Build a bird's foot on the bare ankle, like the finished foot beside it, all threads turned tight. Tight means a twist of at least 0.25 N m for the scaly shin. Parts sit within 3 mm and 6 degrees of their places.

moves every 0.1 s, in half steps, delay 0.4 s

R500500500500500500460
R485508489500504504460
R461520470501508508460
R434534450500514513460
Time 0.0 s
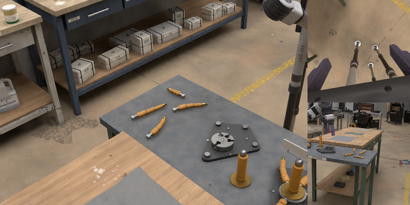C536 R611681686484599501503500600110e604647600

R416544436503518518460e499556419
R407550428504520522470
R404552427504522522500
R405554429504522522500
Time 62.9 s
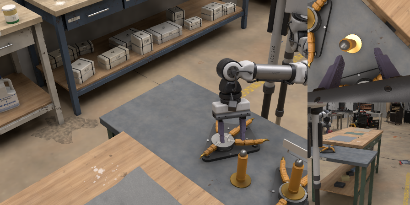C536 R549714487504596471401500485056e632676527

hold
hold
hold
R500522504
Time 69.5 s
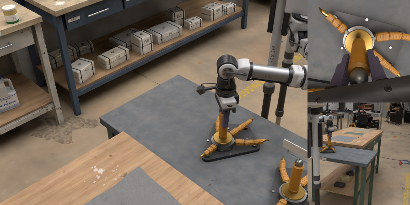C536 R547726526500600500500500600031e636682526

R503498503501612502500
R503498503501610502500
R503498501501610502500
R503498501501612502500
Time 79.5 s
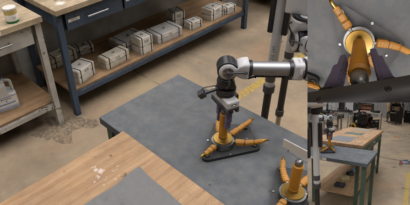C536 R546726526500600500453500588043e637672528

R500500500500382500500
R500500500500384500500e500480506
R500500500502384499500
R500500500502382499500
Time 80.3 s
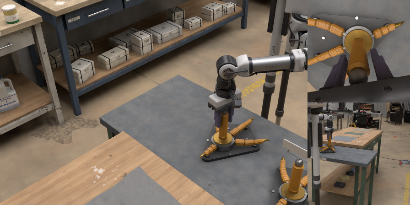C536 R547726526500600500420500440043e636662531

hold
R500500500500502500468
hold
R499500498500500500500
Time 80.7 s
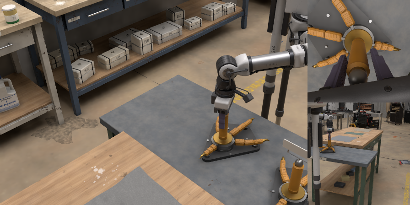C536 R547726526500600500462500408043e636658532

hold
hold
R499500498500548500500
R499500498500596500500
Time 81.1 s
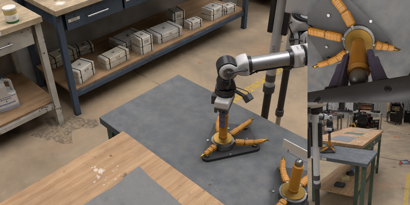C536 R547726526500600500461500408031e636658532

R499500498500616500500
R499500498500618500500
R499500498498618501500
R499500498498618501500
R499500498499618503500
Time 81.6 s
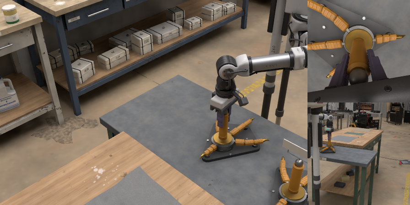C536 R547726526500600500426500433031e636660531

R499500498499618503500e501532491
R499500498499618503500
R499500498499618503500
R497500499499618503500
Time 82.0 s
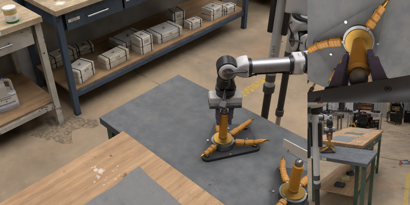C536 R547727526500600500401500513031e637666529

R497500499501618502500
R497500499501618502500
R499500498501618502500
R499500498501618502500
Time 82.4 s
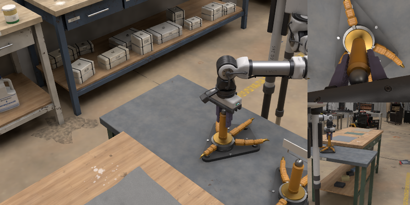C536 R547727526501600500446500584031e637671528

R497500499501616502500
R497500499501616502500
R497500499501618502500
R500500500501618502500
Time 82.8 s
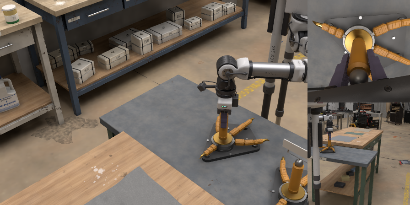C536 R547727526501600500530500595031e636675527

R500500500501616502500
R500500500501616502500
R500500500501618502500
R500500500501618502500
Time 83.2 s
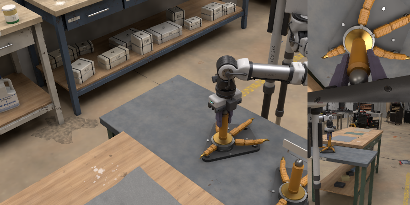C536 R547727526500600500592500539031e636678527

R500500500500618500500
R500500500500616500500
R500500500500608500511e497514499
R500500500500570500500
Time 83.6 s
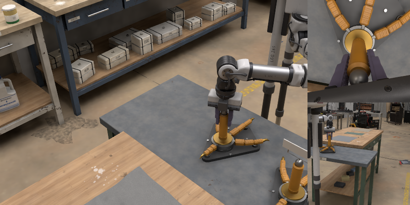C536 R547727526500600500589500455031e636680526

hold
hold
hold
R500500500
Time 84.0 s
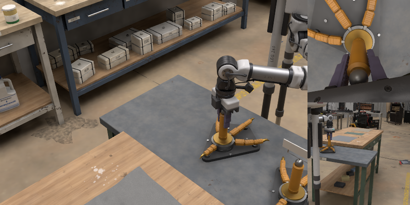C536 R547727526500600500530500405031e636683526

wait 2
R500500500502454499500
R500500500502406499500
R500500500500384500500
R500500500500382500500
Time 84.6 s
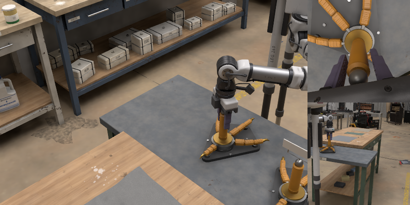C536 R547727526500600500526500403042e635683526

R500500500500384500500
R500500500500384500500e500496500
R500500500500382500500
R500500500502382499500
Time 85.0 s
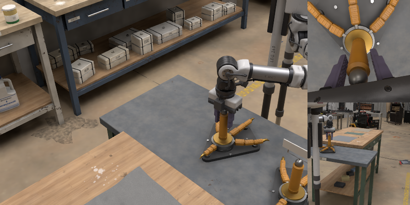C536 R547727526500600500580500440042e636682526

R500500500502384499500
R500498500500384500500
R500500500500384500500
R500500500500382500500
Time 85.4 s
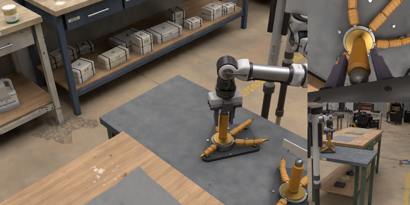C536 R547727526500600500598500522042e636680526

R500500500500382500500
R500500500500384500500
R500500500500384500500
R500500500500382500500
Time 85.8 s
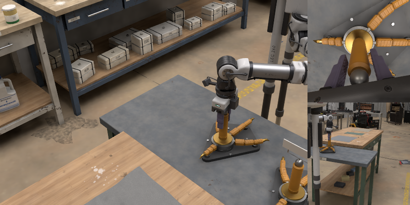C536 R547727526500600500547500588042e636677527

R500500500500382500500
R500500500500384500500e501486504
R500498500501384502500
R500500500500384500500
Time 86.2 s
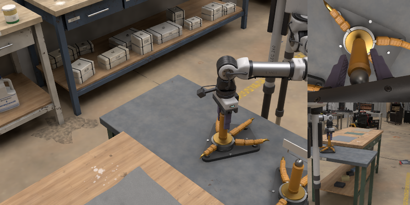C536 R547727526500600500463500593042e637673527

R500500500502384499500
R498500501502384499500
R500500500500382500500
R500500500500382500500
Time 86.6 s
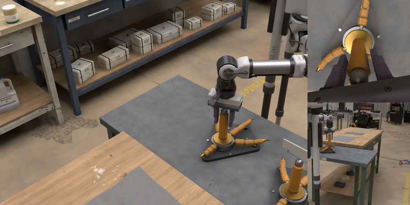C536 R547727526500600500405500532042e637669528

R500500500500384500500
R500498500500392500460e497478508
R500500500500432500460
R500500500502474499460
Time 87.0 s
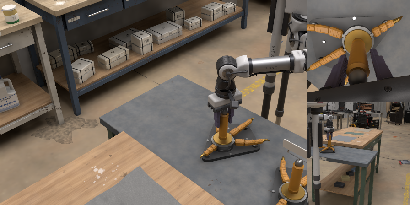C536 R547727526500600500414500449042e637664530

hold
R499500498500500500468
hold
hold
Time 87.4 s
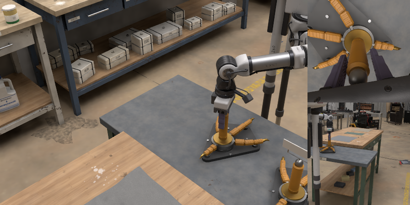C536 R547727526500600500460500408038e636659532

hold
R499500498500548500500
R499500498498596501500
R499500498498616501500
R499500498498618501500
R499500498498618501500
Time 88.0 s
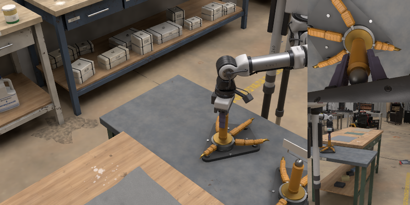C536 R547727526500600500458500409031e636659532

R499500498499618503500
R499500498499618503500
R499500498499618503500
R499500498501618502500
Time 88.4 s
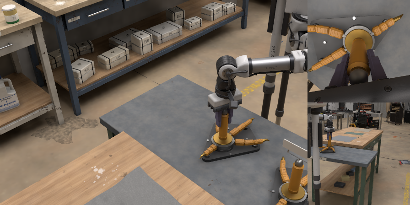C536 R547727526500600500404501472031e636664530

R499500498501616502500
R499500498501616502500
R499500498501618502500
R499500498501618502500
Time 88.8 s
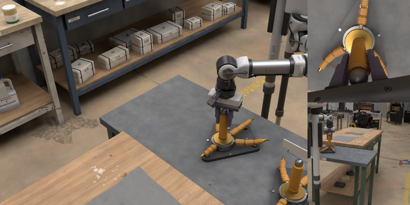C536 R547727526501600500417500555031e637669528

R497500499501616502500
R497500499501616502500e500526496
R499500498501618502500
R499500498501618502500
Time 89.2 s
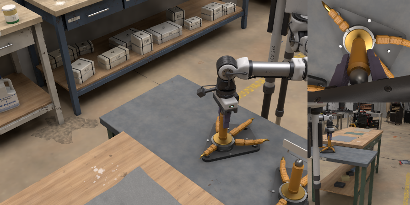C536 R547727526501600500488500599031e637673528

R499500498501616502500
R499500498501616502500
R499500498501618502500
R500500500501618502500
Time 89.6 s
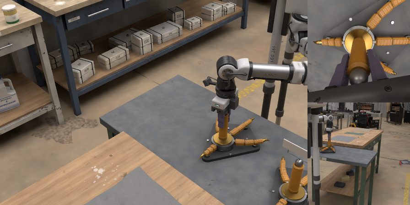C536 R547727526500600500568500574031e636677527

R500500500501616502500
R500500500501616502500
R500500500500618500500
R500500500500618500500
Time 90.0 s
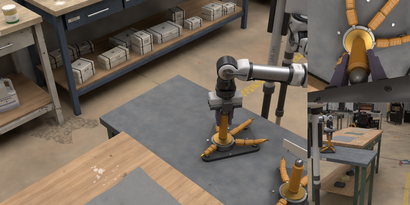C536 R547727526500600500600500496031e636680526

R499500498500610500511
R501500497500568500500
R501500497500526500500
R500500500
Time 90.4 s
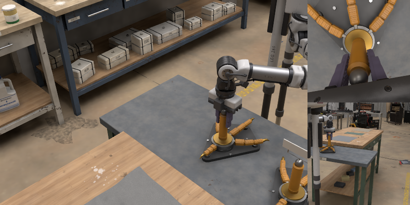C536 R547727526500600500562500421031e636682526

hold
hold
hold
hold
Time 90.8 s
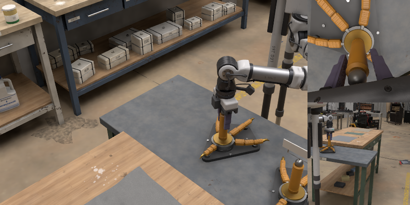C536 R547727526500600500524500403042e636683526

R500500500500452500500
R500500500502402499500e500500500
R500500500502384499500
R500500500500384500500
R500500500500382500500
